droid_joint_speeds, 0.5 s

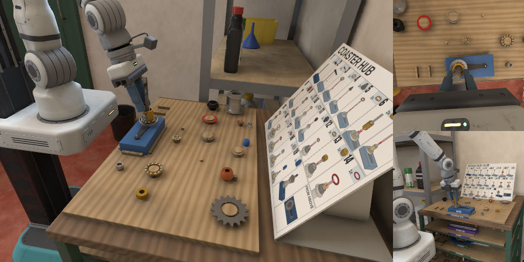R joints 21 -7 142 13 27 151, 393 -105 956, 32 -2 -95, -4 -100 0, 27. Torso joints 431. Camera 618 -668 1241, -11 84 -52, 99 16 4

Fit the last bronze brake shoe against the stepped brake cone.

[0.03, 0.06, 0.02, 0.11, -0.06, -0.14, 0.79, 0.000]
